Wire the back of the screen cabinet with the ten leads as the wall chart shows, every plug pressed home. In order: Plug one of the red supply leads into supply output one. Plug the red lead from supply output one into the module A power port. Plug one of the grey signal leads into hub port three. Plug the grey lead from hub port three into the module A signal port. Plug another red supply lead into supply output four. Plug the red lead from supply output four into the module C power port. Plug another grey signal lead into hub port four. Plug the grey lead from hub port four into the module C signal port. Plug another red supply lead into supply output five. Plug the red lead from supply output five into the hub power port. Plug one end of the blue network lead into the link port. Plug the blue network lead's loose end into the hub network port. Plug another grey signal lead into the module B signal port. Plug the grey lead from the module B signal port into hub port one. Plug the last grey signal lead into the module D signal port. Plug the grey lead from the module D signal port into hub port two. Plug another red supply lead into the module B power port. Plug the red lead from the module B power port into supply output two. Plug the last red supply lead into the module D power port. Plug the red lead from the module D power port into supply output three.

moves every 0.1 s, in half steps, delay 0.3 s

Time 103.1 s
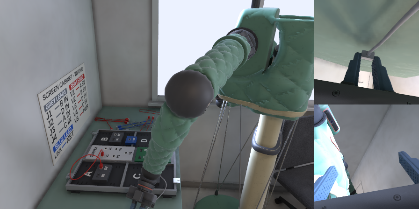C524 R601618613460414468421514560110e745635623 L480691400465563431589500455021e524548380

L477434544530478532500e553478477
L470452547540472541500
L464462549545468544500
L463462547547468543500
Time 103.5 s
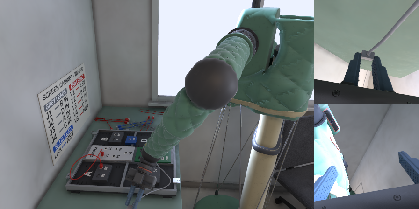C524 R601618613460414469421514560110e745635623 L479673407464566434592513462021e535540375

L463460547548466540500
L463458551550466540500e542502486
L463460553549466536500
L461464554550466535500
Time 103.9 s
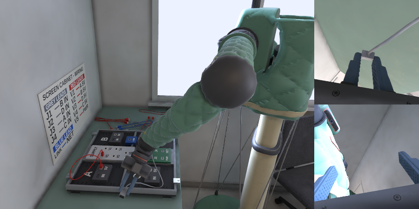C524 R601618613460414468421514560110e745635623 L471666417456573447588548493021e543538372

L458468555552466533500
L455472558553466530500
L453480565554464528500e499526498
L451488566555464525500
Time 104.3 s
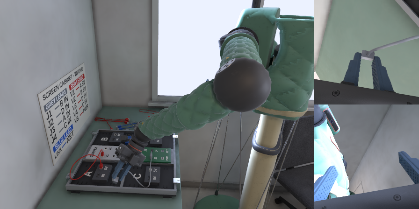C524 R602618613460414468421514560110e745635623 L463659427448577462570564533021e550539369

L448496569558464522500
L448502569559466518500
L450510570560464513500
L450512570559464511500
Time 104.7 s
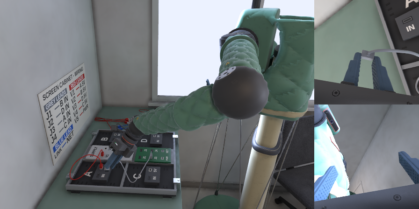C524 R601617613460414468421514560110e745635623 L453655440441578478544554572021e549543369

L453514567558464507500e444506522
L460518556550470504500
L475532538532480501500
L488546521517490500500
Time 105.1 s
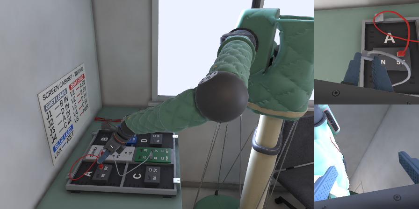C524 R601618613460414468421514560110e745635623 L442658454437578495518521596021e541547372

L499556509
L503560501
L503560501
L504550499
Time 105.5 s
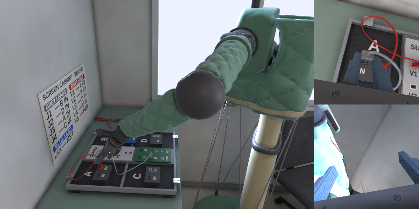C524 R601618613460414469421515560110e745635623 L436666461437577503505501600021e530548377

L504526501
L504508501
hold
hold
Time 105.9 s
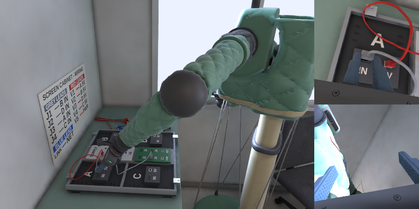C524 R601618613460414469421515560110e745635623 L436678461437577503505500600021e521549382

hold
hold
L501508502499500485500
L499518503498500471500
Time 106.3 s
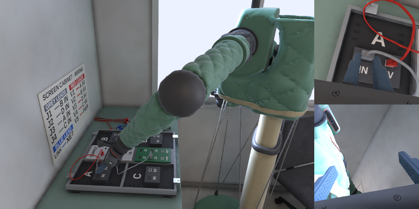C524 R601618613460414468421514560110e745635623 L436679461437577503505501600021e520549383

L499518504500500477500
L501510502
L498504501
L494502500499500504500
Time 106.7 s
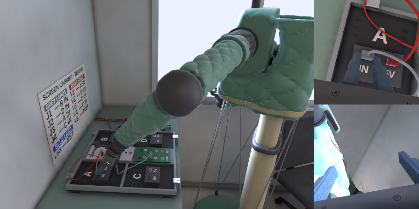C524 R601618613460414469422514560110e745635623 L436681461447585503505500600021e518549384

L496504499500500513500
L500506500501500521500
L504510499501500521500
L508512497501500515500
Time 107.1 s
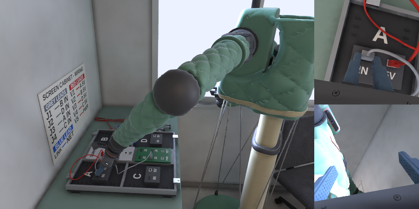C524 R602618613460414468421514560110e745635623 L435682462446584503505500600021e516550385

L510512499502502506500
L511512500
L509512501499500498500
L505512502
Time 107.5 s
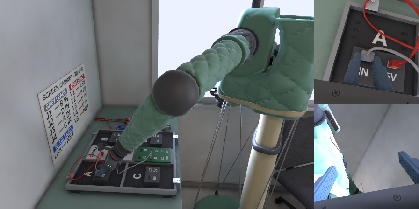C524 R601618613460414469421514560110e745635623 L436683461435576503505500600021e516550385

L503508501
L502508499
hold
L504508499
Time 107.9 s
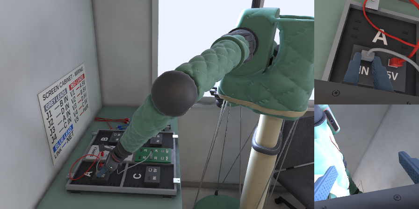C524 R601618613460414468421514560110e745635623 L436684462435576503505500600021e515551386

L504504501
L504500501
hold
hold
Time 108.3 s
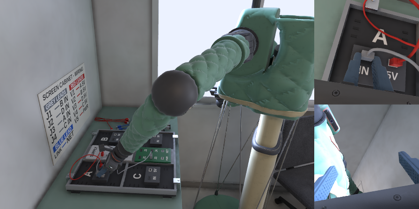C524 R601618613460414468421514560110e745635623 L436684462434575504506500600021e515551386

hold
L503500501499500498510
hold
hold
hold
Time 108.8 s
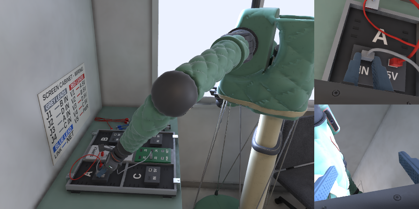C524 R601618613460414468422514560110e745635623 L436684462435576504505500600021e515551385

hold
hold
hold
hold
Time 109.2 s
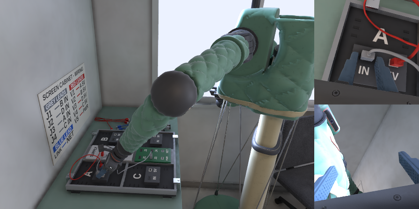C524 R601618613460414468421514560110e745635623 L436685461436577503505500600031e515551386

hold
L517480500
L532462500
L545446497
L550438497
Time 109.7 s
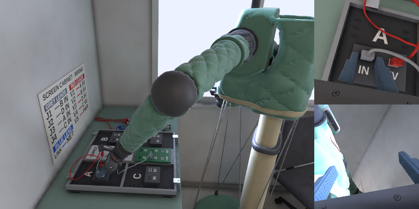C524 R601617613460414468421514560110e745635623 L436685462436577503505500600031e515551386

L552430497e565478462
L546426503500502500500e563476468
L537422527500508494500
L525422559499514485500
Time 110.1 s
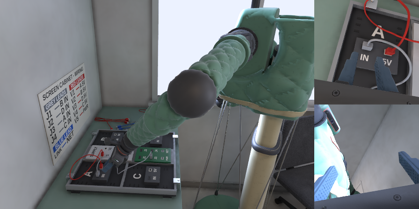C524 R601617613460414468421514560110e745635623 L445674461436577503505500600031e525548379

L505442594496522476500
L487466621494528470500
L478478637493532468500
L475480636493532467500
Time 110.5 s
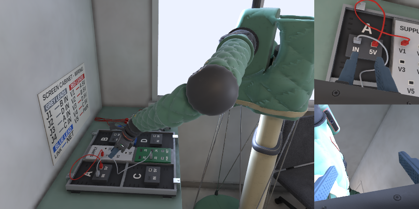C524 R602617613460414468422514560110e745635623 L452659469441581507512500599031e535544375

L478480632491532467500
L481480634487534469500
L485486632485534469500e375520603
L483492629483532470503e375510616
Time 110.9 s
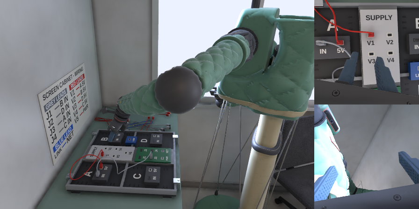C524 R601618613460414469421515560110e745635623 L447654495464592513533500594031e517548384

L480496630481532471500
L478504626479532471500
L479512624478532474500
L479516624477534476500e401516666
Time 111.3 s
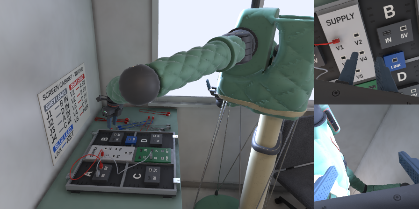C524 R601617613460414469421515560110e745635623 L442652522488599509555500583032e492552404

L479522622475534477500e411516677
L477526622476532479500e424520683
L478532620474532481500
L479534615473532482500
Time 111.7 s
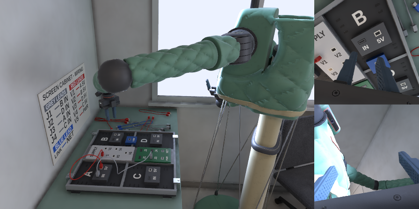C524 R601618613460414469422515560110e745635623 L437656548507600493573499568034e470555435

L477534616471532485500
L475534610472530486500
L476536608471530489500
L479538596471528491500
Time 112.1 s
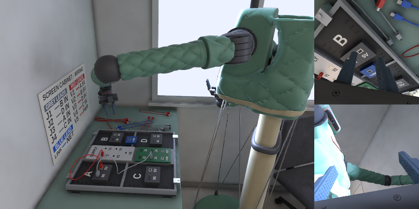C524 R601618613460414469422515560110e746634623 L432663572518594472587499550034e457560472

L486542564482520496500
L494546525
L497532497
hold
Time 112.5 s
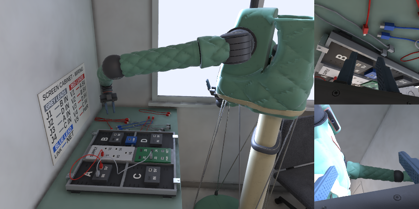C524 R601618614460414469421515560110e746634623 L427671593518585450595498532034e456568510

hold
hold
hold
hold
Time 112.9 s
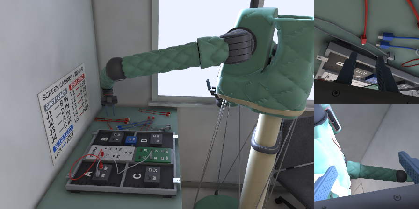C524 R602617613460414469421514560110e746634622 L426677595517584449595499530034e458572517

hold
L501498496
hold
hold
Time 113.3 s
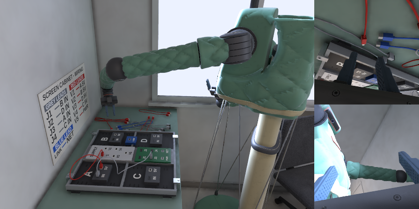C524 R601618614460414469422515560110e746634623 L426677595517584449595499530034e458573518

hold
hold
L503518484488496502487
L502538470475494507500
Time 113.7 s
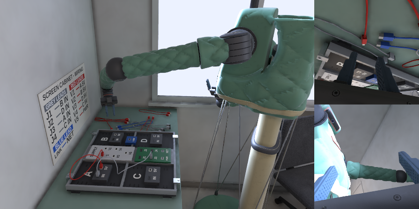C524 R602618614460414469421514560110e746634623 L426677595517585449595499530034e458573517

L505552460463492509500
L503552459460492512500
L505550466469492509500
L503540478483496506500
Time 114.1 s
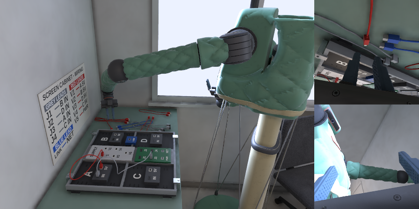C524 R602618614460414469421514560110e746634623 L426682591516579440594505532021e459576520

L504532486e516528528
L505530490e514522523
L502518493
L501506496
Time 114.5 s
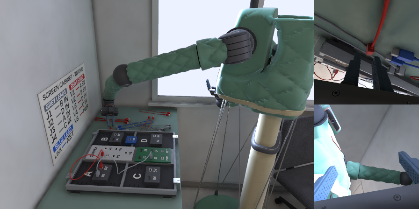C524 R601618614460414469421515560110e746634623 L427692585516567427592516535021e463584529

hold
hold
L501498497500500500479
hold
hold
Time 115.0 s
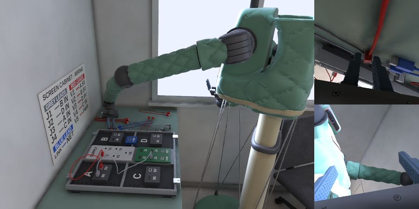C524 R602618614460414469421515560110e746634623 L427696585515567427592516535021e464586531

hold
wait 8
L502476495
L501454497
L500434500
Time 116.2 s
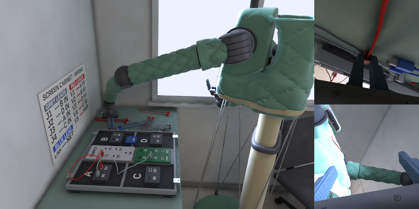C524 R602618614460414469421514560110e746634623 L427696585515567427592516535011e464586531

L504428505502500499500e486462490
L506418517506500500500e484452491
L509410531513500502500e483446487
L512406540516500503500e486448484
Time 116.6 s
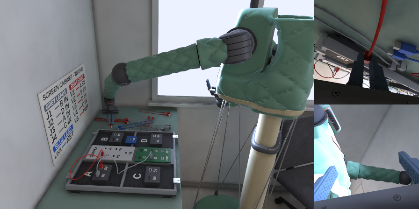C524 R602618614460414469421514560110e746634623 L427687585515567427592516534011e462582528

L511402545518500502500e487450488
L512404547518500502500e490452495
L512400547518502502500e491454493
L512402540517502500500e493454492
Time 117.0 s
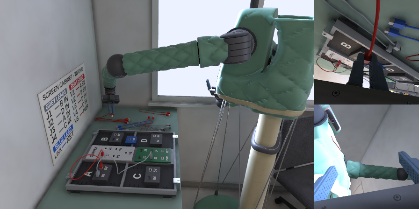C524 R602618614460414469421514560110e746634623 L429671591514573433592515535011e458570523

L512398540517502500500e494454494
L510398535518500502500e494452489
L509398531518500502500e495456485
L507392527520500502500e495450485
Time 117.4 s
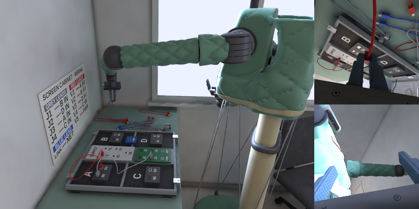C524 R601618614460414469421514560110e746634623 L431651601512581442593512536011e455559519

L508396523518502502500
L504392518518502502500
L503392514518502502500
L503390509520500502500e499454473
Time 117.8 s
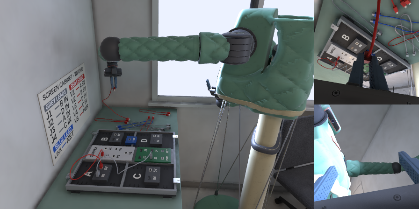C524 R602617614460414469421514560110e746634623 L433628608510588454593509537011e454548514

L501392504518500502500e500456475
L501390502518502502500e501458472
L501390502518502502500e502460474
L501388502518502502500e503458478
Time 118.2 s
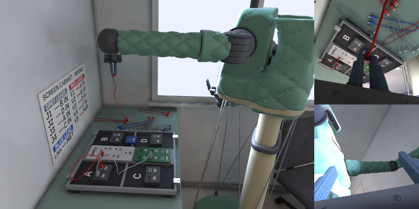C524 R601618614460414469421514560110e746634623 L433607612507594466593506537011e453538508

L501390502518500502500e504462480
L501392502518500502500e504464482
L501396502518502502500e505466483
L503410501513502502500e505472490
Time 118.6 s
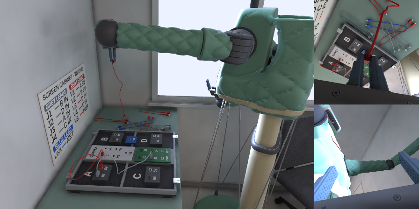C524 R601618614460414469421514560110e746634623 L433584613505597478593503536011e454529501

L501428502511500500500e504478494
L502460499506500500500
L502484499
hold
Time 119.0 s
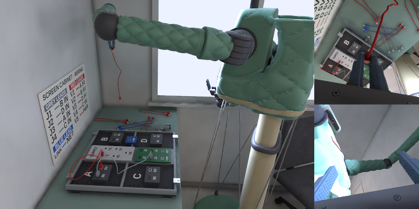C524 R601618614460414469421514560110e746635623 L433565613504599489594501535011e455521496

hold
hold
L503496497
hold
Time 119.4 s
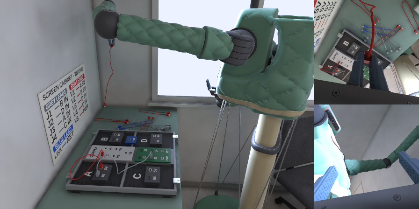C524 R601618614460414469421515560110e746635623 L432562613504599491594500535011e455519495

L505494496
hold
hold
L502498499
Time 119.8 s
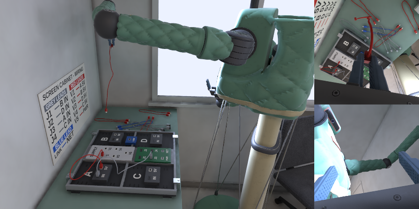C524 R601618614460414469421514560110e746634623 L433562613504599491594500535011e455519495

hold
hold
hold
hold
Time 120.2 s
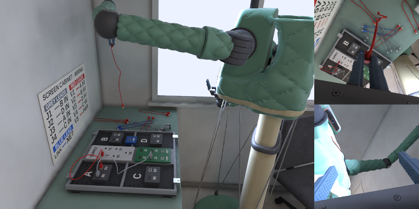C524 R601618614460414469421514560110e746634623 L433562613504599491594500535011e455519495

hold
hold
hold
hold
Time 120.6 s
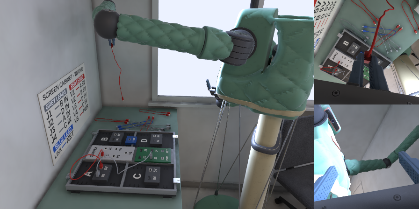C524 R601618614460414469421514560110e746634623 L433562613504599491594500535011e455519495

hold
hold
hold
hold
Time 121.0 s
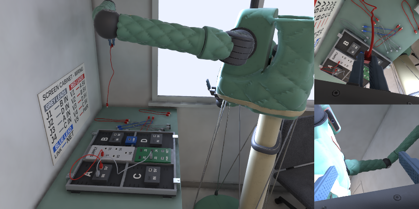C524 R601618614460414469421514560110e746634623 L433562613504599491594500535011e455519495

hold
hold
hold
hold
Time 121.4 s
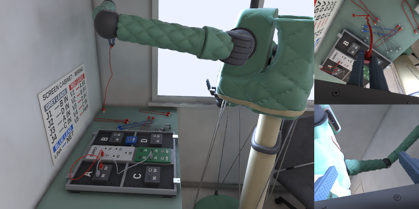C524 R601618614460414469421514560110e746634623 L433562613504599491594500535011e455519495

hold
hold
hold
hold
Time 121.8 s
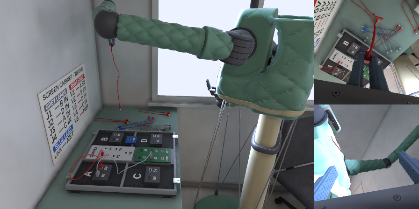C524 R601618614460414469421514560110e746634623 L433562613504599491594500535011e455519495

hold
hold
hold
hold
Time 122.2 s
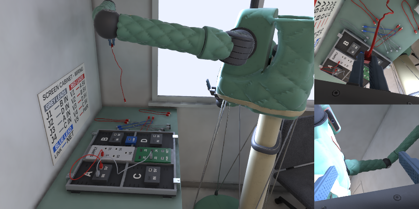C524 R601618614460414469421514560110e746634623 L433562613504599491594500535011e455519495

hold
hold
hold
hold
